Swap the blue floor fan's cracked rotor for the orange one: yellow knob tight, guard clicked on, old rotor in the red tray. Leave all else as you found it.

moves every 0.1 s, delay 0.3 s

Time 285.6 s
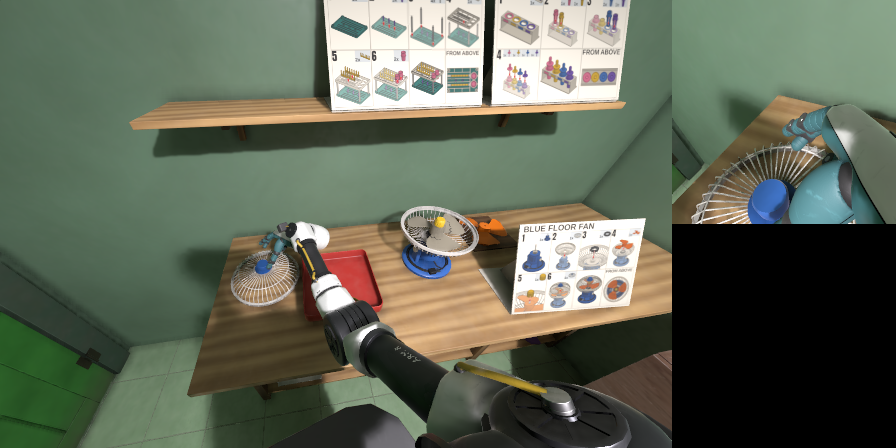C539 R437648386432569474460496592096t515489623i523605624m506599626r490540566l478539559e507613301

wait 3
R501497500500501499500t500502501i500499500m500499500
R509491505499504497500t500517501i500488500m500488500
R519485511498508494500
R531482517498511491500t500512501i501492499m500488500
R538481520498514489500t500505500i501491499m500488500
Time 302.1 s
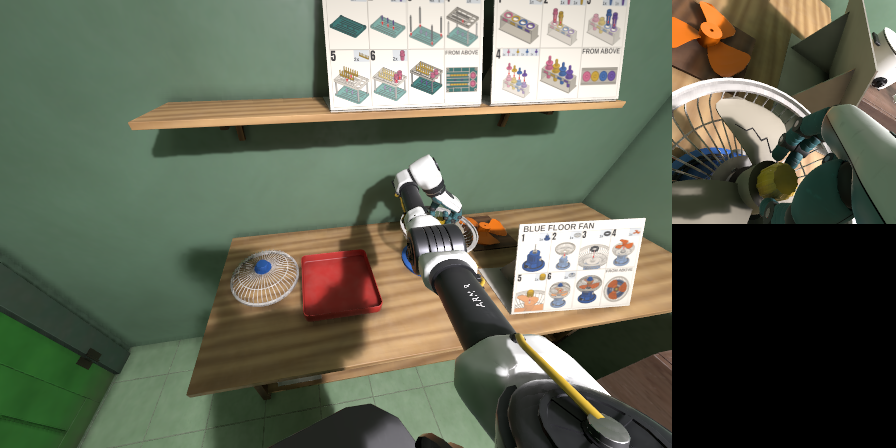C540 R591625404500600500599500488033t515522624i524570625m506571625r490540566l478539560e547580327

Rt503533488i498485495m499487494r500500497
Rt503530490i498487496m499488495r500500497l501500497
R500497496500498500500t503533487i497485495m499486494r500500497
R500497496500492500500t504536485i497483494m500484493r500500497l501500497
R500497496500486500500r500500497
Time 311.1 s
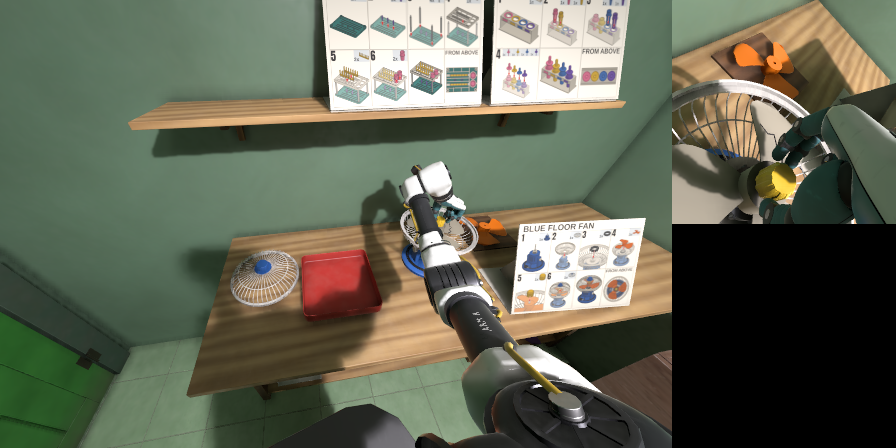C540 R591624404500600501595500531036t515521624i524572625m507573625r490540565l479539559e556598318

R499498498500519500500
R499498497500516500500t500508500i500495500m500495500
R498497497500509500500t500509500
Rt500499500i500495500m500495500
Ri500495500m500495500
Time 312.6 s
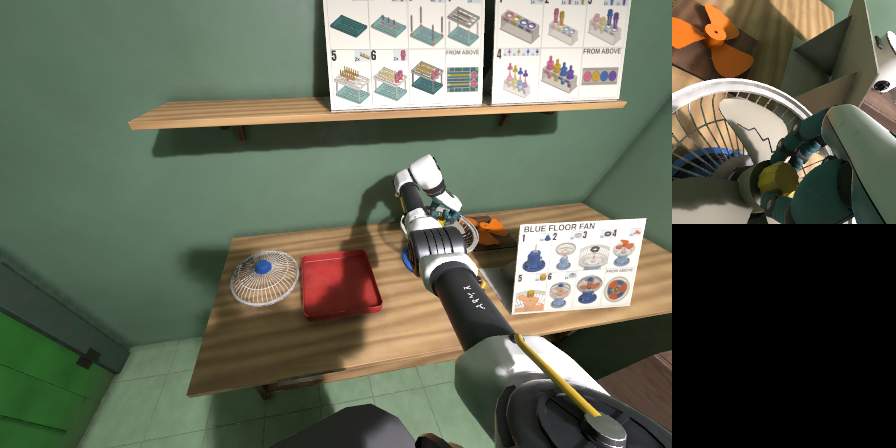C540 R591625404500600500600500496023t517527624i523565625m505565624r490540561l479539556e549585325

R500498497500473499500t499525492i498487497m501489496r500501498
R501498497500461500500t498524492i498488496m500490496r500501498l500501499
R501498497500452500500t498523492i498488496l500501499
R501498497500446500500t498522493i498489496m500491496r500501499
R501498497500444500500t499524492i498488496m500490496r500502499l500501499
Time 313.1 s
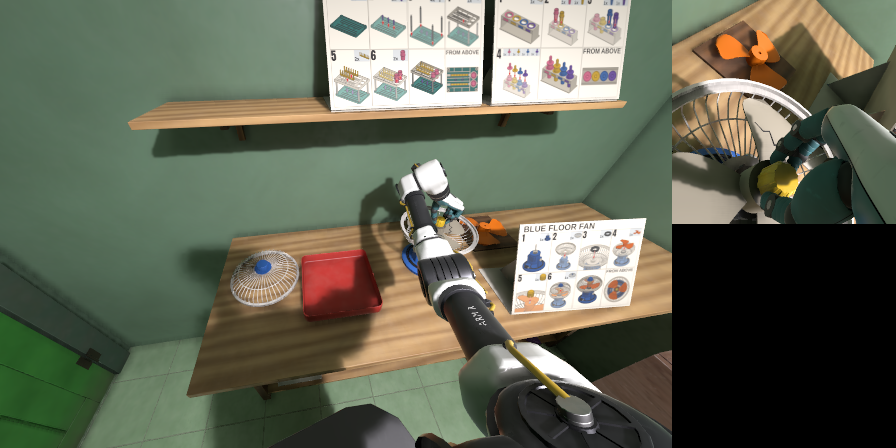C540 R591624404500600500595500531024t516526624i524565625m506566625r490541558l479540552e556598318

R501498497500443500500t499527491i498486496m500488496
R501498497500444500500t499529490i498485495m499487495
R501498497500449500500t500530489m499486494
R501498498500454500500t500528490
R501498498500458500500t499527490m500486494
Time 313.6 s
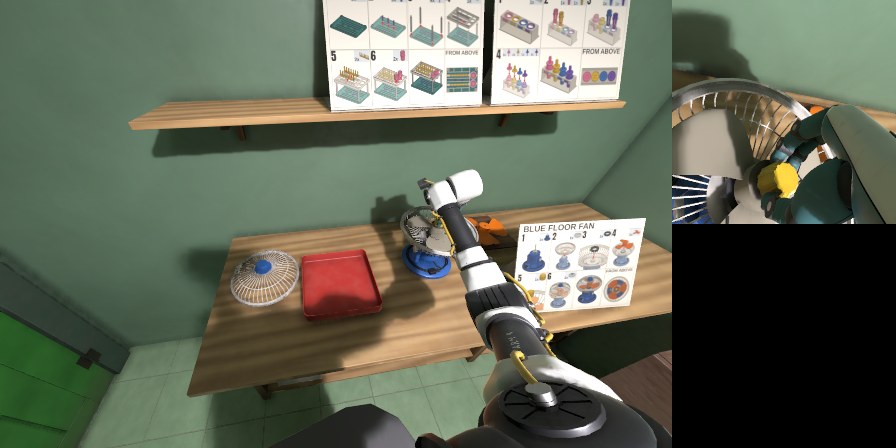C539 R591624404500600500532500595024t516527624i524565625m506566625r490543556l478541551e580602304

R502498498501462501500
R502498498501464501500
R501498498500473500500t499526491i497486496m499487495
R500498498500485500500t499525492i497487496
Rt499512497i498494498m500494498
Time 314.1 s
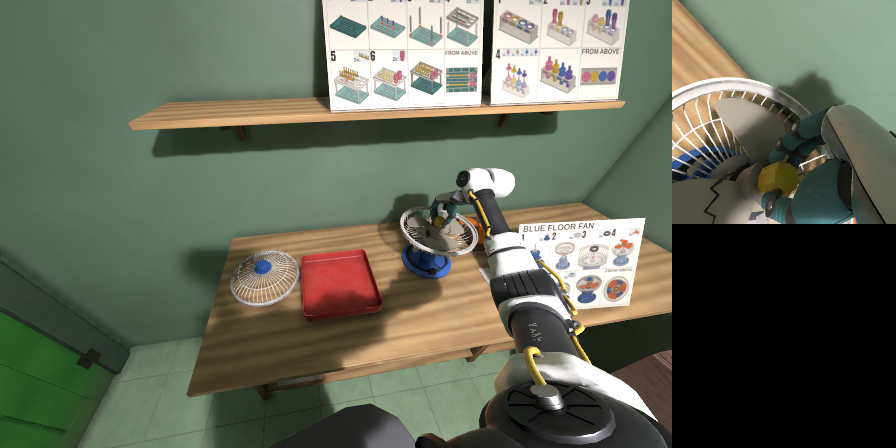C539 R590624404500600500455500589024t516527624i525565625m506567625r490543556l478542551e585592307

R501498498t501500500i501500500m501500500
R502498498500510499500t500498500i501502500m501502500
R501498498500523499500t500496500i500504500m500504500
R500498497500533500500t499495500i499505500m500505500r500498502l500499502
R498497497501537500500t499496500i498504500r500499504l500499503
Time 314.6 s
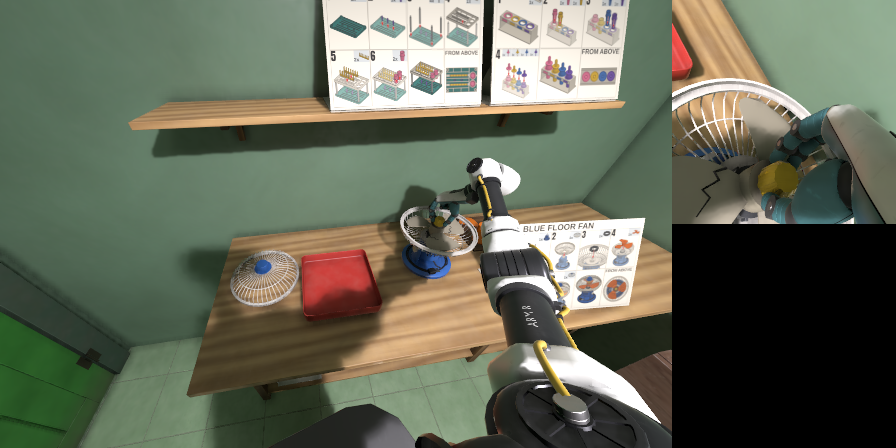C539 R591624404500600500434500575026t516526624i525567625m506567625r490543556l478542551e581586314

R497498498501540500500t499498500m500501500r500497504l501498506
R497498499501542500500i499500500r500499506l500500504
R498499499500548501500l500500502
R499499499500553500500r500500504l500500502
R499499500500556500500
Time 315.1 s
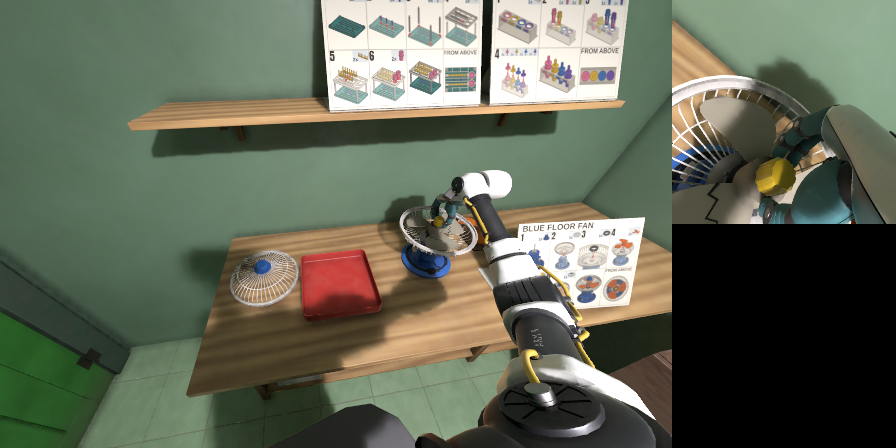C539 R590624404501600500483500599037t515521624i524573625m507573625r490541559l478540554e587596303

R498498500500556500500r500500502
R497498499499555500500l501500501
R498498498499552499500
R498498498499543499500l500500501
R498498498499531499500l500499501
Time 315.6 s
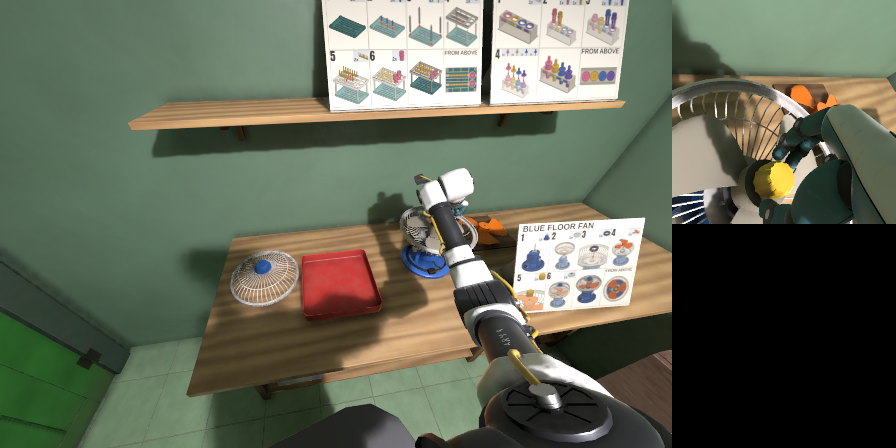C539 R591624404499600501569500573037t515521624i523572625m507572625r490540565l478540558e569604309

R499498497499523500500
R499499497499519500500
R499498498500519500500
R498498499500519500500
R499497498500515500500t500505500i500495500m500495500
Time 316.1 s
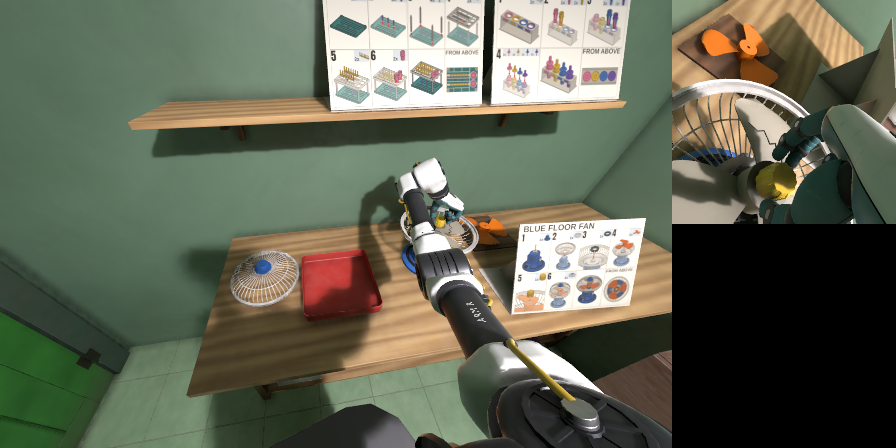C540 R591624403500600500599500512037t515521624i523572625m507572625r490540566l479539559e552593321

hold
R499498496500502500500i500495500m500495500
Rt500499500i500495500m500495500
Rt501508498i500496499m500497499
Rt502526492i499489496m499490495r500500498l500501498
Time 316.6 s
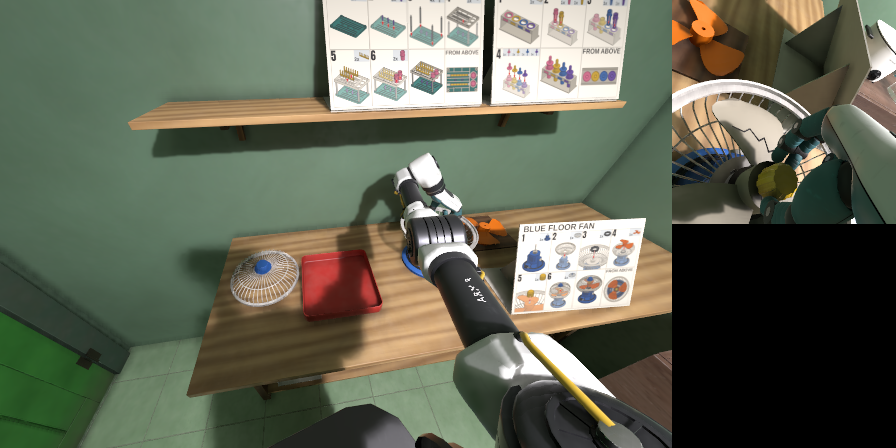C540 R591624404500600500599500485030t515524624i524569625m507569625r490540566l479539559e546577328

Rt504541483i498483493m499483492r500500497l501500497
R499498497500496500500t505543480i497481493m499482491l501501497
R500497497500490500500t506543479i497480492m499480491r500500497l501501497
R500497497501485500500t505541481i496480493r500500497
R501498497500483500500t504537483i497481493m500482492l500500498
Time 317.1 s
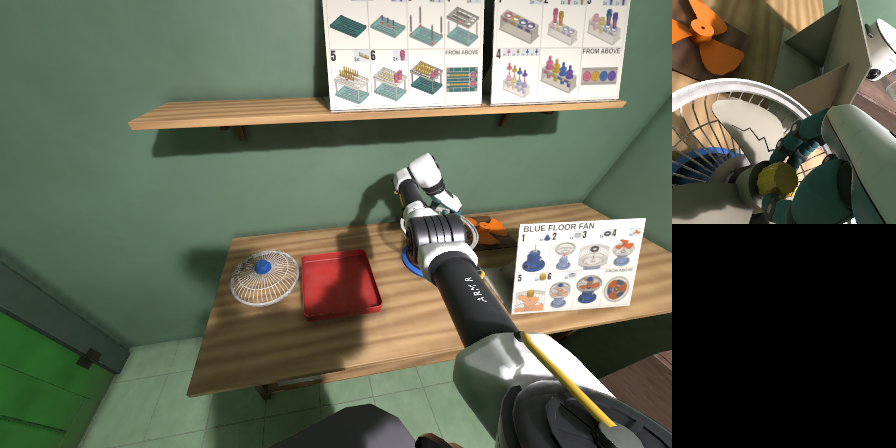C540 R591624404500600500599500485023t515526624i524564625m506565624r490540564l479539558e546577328

R501498497500482500500t503533487i497484495m500485494r499500497l500500498
R500498497500482500500t502530489i498485495m500487495l500500498
R500498497500480500500t501527491i497487496m500488496r500501497l500501498
R500498498500470500500t499524492i498488496m500490496l500501498
R501498498500459500500t499522493i498489497m500491496r500501498
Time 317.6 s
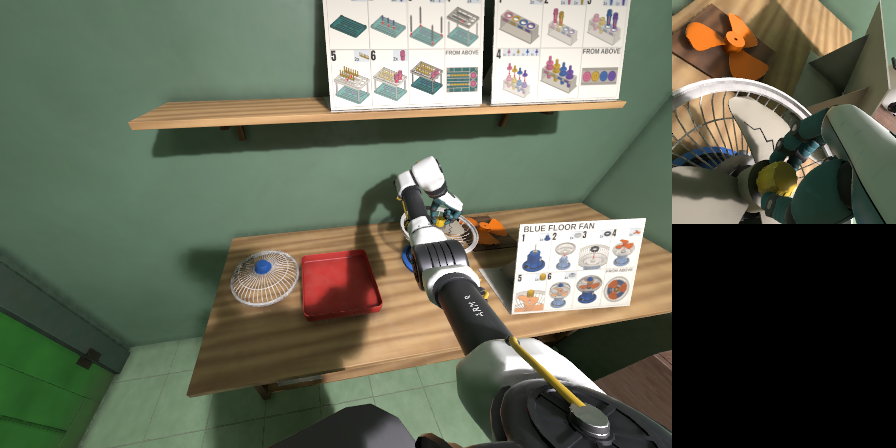C540 R591624404500600500600500510023t516527624i524565625m506565624r490540560l479540554e551591322

R501498497500450500500t499521494i499490497m500491497r499501499l500501499
R501498497500446500500
R500498498500444500500t498523493i498488497r500502499
R500498498500444500500m500490496
R500498498501447501500i498488496
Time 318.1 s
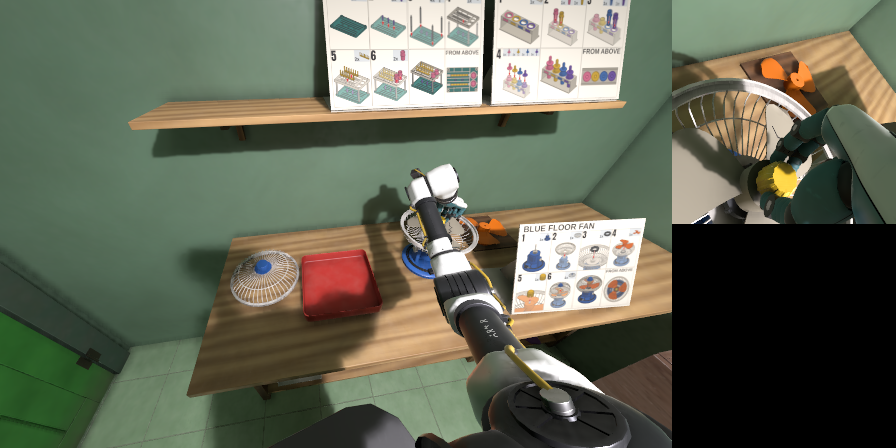C540 R591624404500600500577500564024t517526624i524565625m506565625r490541557l478541551e566603311

R500498498501451501500
R500498498500455501500t498521493
R500498498500459501500
R501498498500461500500t499523492i498487496m499488495
R501498498501466500500t500524492m499487495
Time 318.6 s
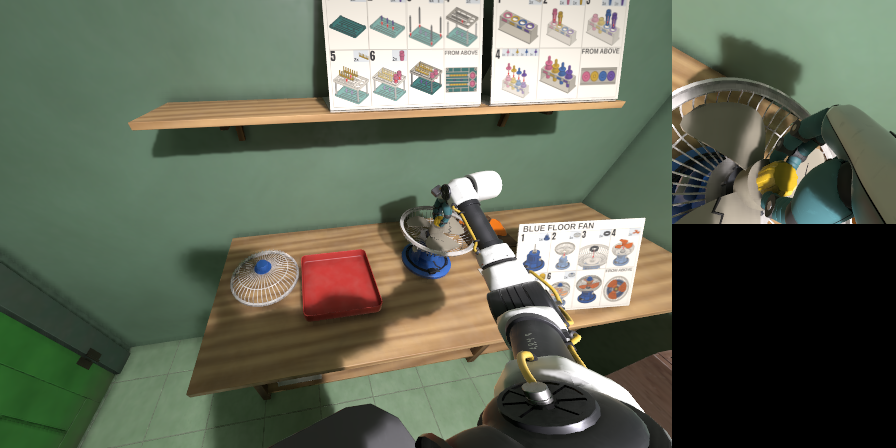C539 R590624404501600500493500600024t516527624i524566625m506566625r490543556l478542551e586597303

R500498498501478501500t500525491i497486496
R500498498500491501500t500518494i498490497m500491496
Rt500505499i500497499m500497499
R501498498500504499500t500499500i501501500m500501500
R501498498500517499500t500497500i500503500m500503500
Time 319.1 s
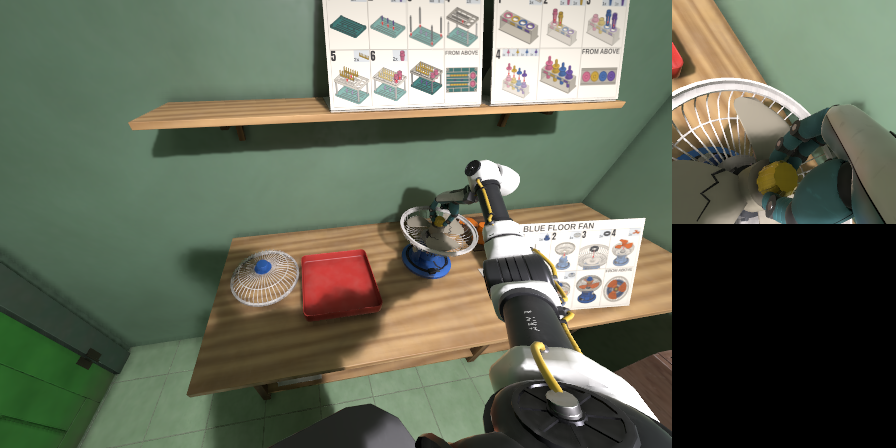C539 R591624404500600500437500578023t515527624i524566625m506566625r490543556l478542551e582587312

R500498497500530500500t499495500i500505500m500505500
R499498497501537501500t499495500i499505500m500505500r500499502l500499501
R498498498501541500500t499497500i499504500m500503500r500498506l501498505
R498498499500543500500t500499500i499501500r500498504l500498504
R497498499500547500500r500499506l500499506
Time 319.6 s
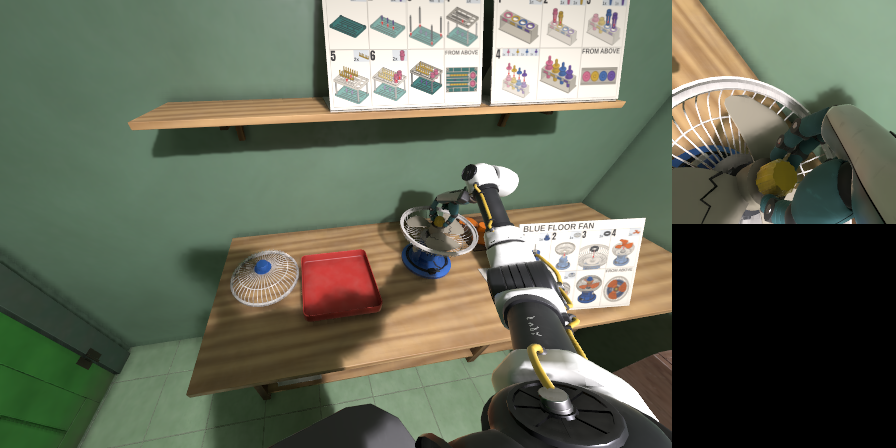C540 R591624404501600499454501589031t516524624i525570625m506570625r490543556l478542551e585592307

R498499499500552500500i500499500r500499505l500499504
R498499500500556500500l501499504
R499498500500557500500
R498498499500556500500r500500501
R498498498499552500500
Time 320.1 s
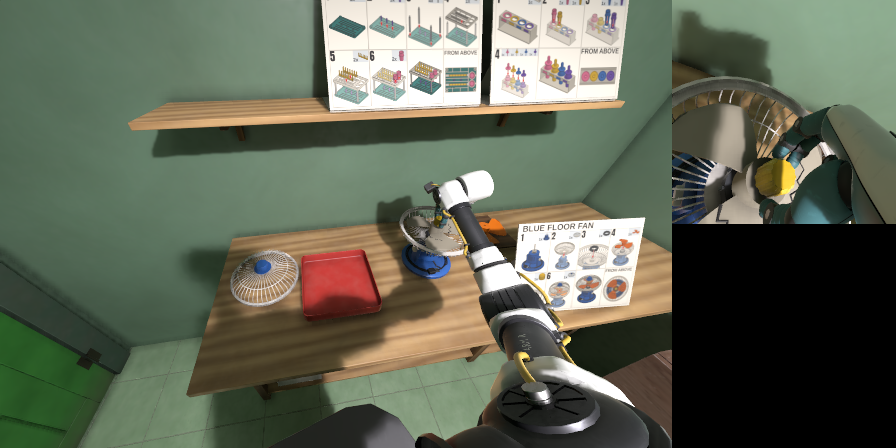C539 R591624404500600500532500595037t515521624i524573625m506572625r490541564l478539558e580602304

R498498498499545499500
R498498498499534499500
R498498498499523500500
R499498498499519500500
R499498498499519500500
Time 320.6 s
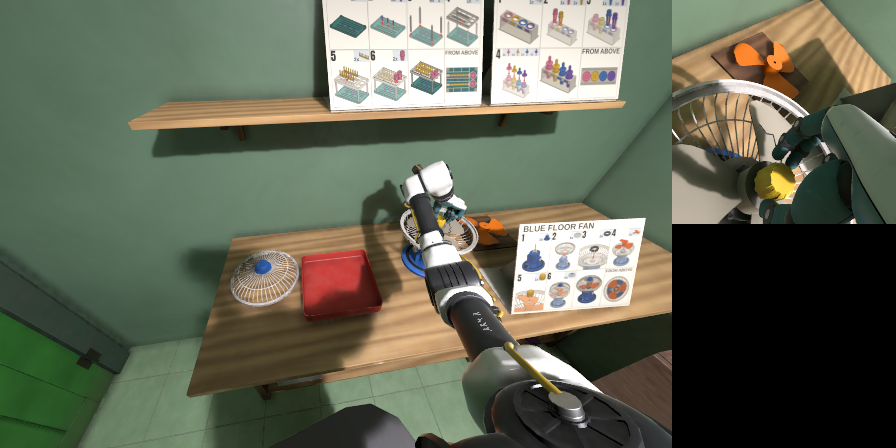C540 R591624404500600501595500530037t515521624i524572625m506573625r490540566l479539560e556598318

R498498498500518500500
R498498497500515500500t500505500i500495500m500495500
R498498497500509500500
Ri500495500m501495500
Rt500498500i500495500m501495500
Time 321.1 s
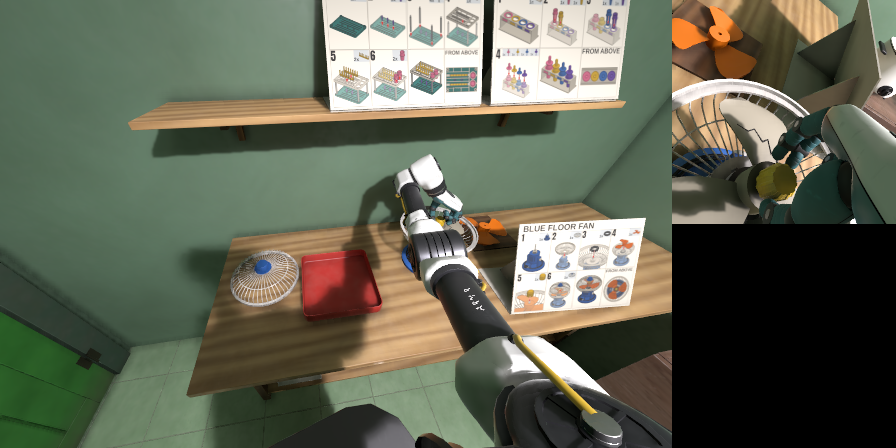C540 R591624404500600500600500493037t515521624i524572625m506573625r490540566l479539560e548583326

Rt500505499i500498499m500497499
Rt502524493i498490497m499490496r500500498l500501498
Rt504540484i497484494m499484492r500500497l501500497
R499497497500497500500t505544480i497481493m499481491l501500497
R500497497500490500500i498479492m499479490r500500497l501500497
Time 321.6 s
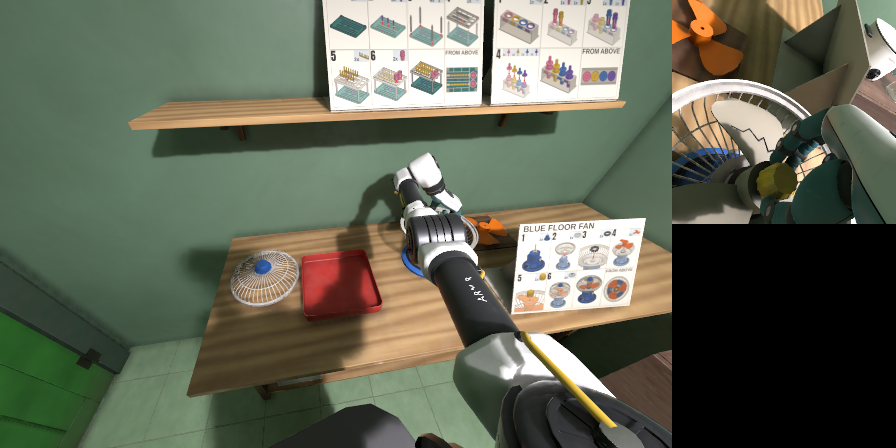C540 R591624404500600500599500485028t515523624i524566625m507566625r490540566l479539560e546576328

R500497496500485500500t505541481m499480491r500500497
R500497496500483500500t504537484i497482494m500482492r500500497l500500498
R501497497500482500500t503533487i496485495m501485494r500500497l500500498
R501497497500482500500t502529489i497486496m501487495l500500498
R500497497501480499500t501526490i498487496m501489495r500501497l500501498
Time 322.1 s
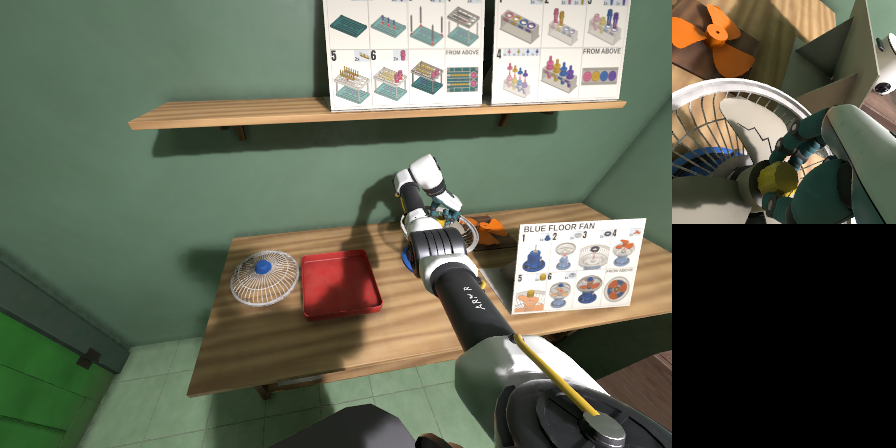C540 R591624404500600500600500497022t515527624i525565625m505565625r490540561l479539555e549586325

R500498497501470500500t500524492i498488497m500489496
R501498498500459500500t500521493i498489497m500490496l500501499
R501498498500450500500r499501499l500501499
R501498498500446500500t500520494i498490497m500491496
R501498498500443500500t500521494m500490496r499501499l500501499
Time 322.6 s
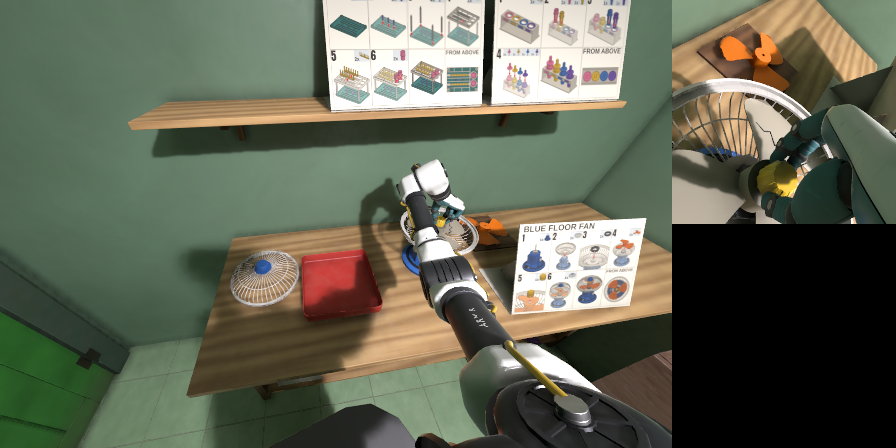C540 R591624403500600500594500534024t516527624i524566625m506566625r491541557l479540552e557599317

R500498498500443500500t500523492i498488496m500489495r500502499
R500497497500446500500t500526491i498487496m500488495
R500497498500452501500t500527491i498486496m500487495
R500497498500456501500t501530489i498484495m500485494
R500497498501460501500
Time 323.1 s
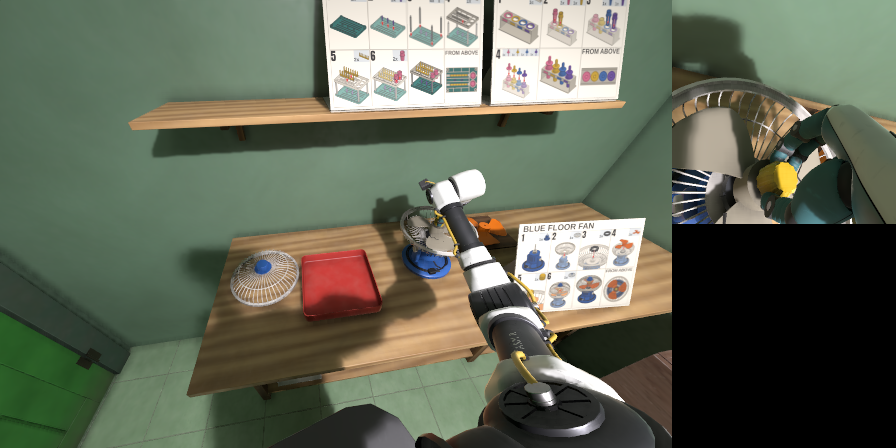C539 R590624404501600500527500596024t516527624i524566625m506566625r490542556l478541551e581602304

R501498498501462500500t501529489
R501497498500465500500t501527490i497486495m499486494
R500497498500477500500t500525491i497486496m499487495
Rt500519494i498490497m500490496
Rt500507498i500497499m501497499
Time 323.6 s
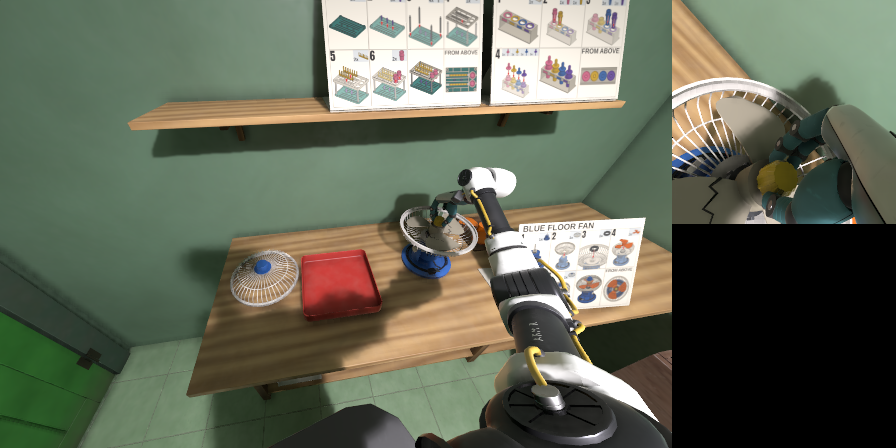C539 R590624404500600500452500588023t515528624i525566625m506566625r490543556l478542551e585592307

R501497498500502500500t500499500i500501500m501501500
R500498498500515500500t500497500i500503500m500503500
R500498498500528500500t500495500i500504500m500504500
R499498497501535500500t499495500i499505500m500505500r500498504l500500503
R498497497501538500500t500497500i499504500m500502500r500499503l500499503
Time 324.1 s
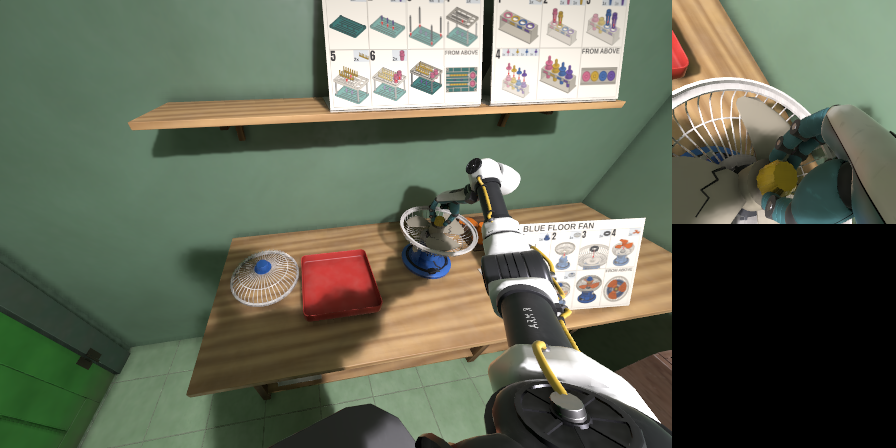C539 R591624404500600500436500577026t516527624i525567625m506568625r490543556l478542551e581587313

R498498498500542500500t500499500i499502500r500498507l501498506
R498498499500545501500i499500500r500499504l500499503
R498499500500550501500i500499500r500500504l500500503
R498499500500554500500r500500502l500500502
R498499499500556499500r500500502
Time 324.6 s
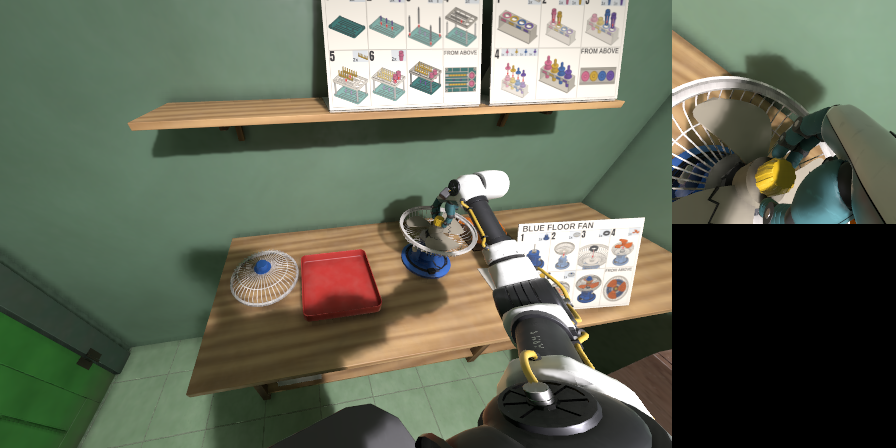C539 R591624404501600500492500600037t515521624i524573625m506572625r490541560l478540555e586597303

R498499499500556499500r500500502
R498499499499554500500r500500502l501500501
R498498498499549500500r500499501
R498498498499537499500
R498498497499526499500l500499501
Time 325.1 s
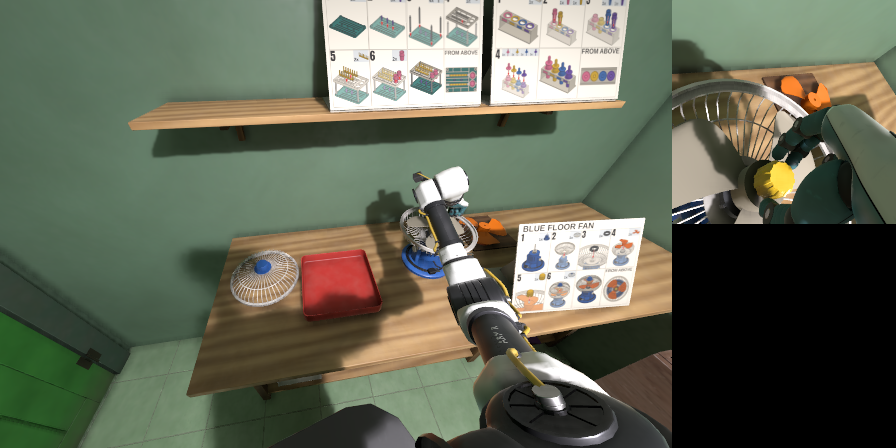C539 R591624404500600501576500565036t515521624i524572625m506572625r490541565l478540558e566604311

R499498497499520500500
R499498498500519500500
R499498498500519500500
R498498498500516500500t500504500i500495500m500495500
R499497498500510500500
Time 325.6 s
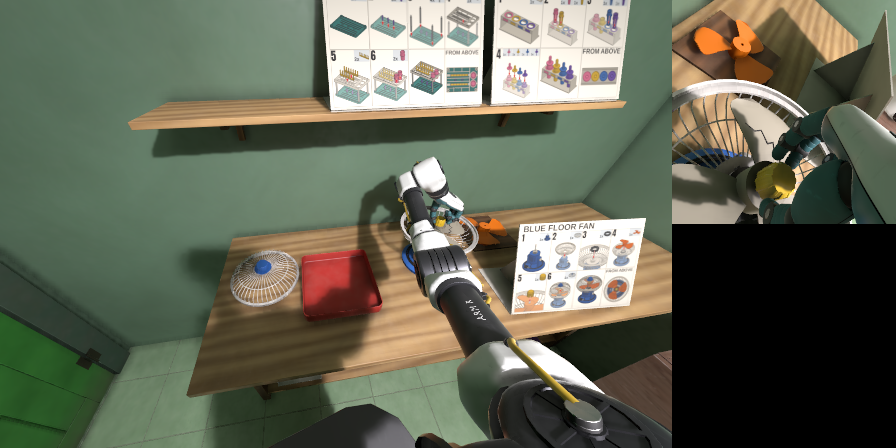C540 R591624403500600500600500508036t515521624i524572625m506572625r490540566l479539560e551591322

R498498497500504500500t500504500i500495500m500495500
Rt500499500i500495500m500495500
Rt501513497i499494498m500494498r500500499l500500499
Rt503530490i498486495m499487494r500500497l501500497
R499498497t505544480i497480492m499481490
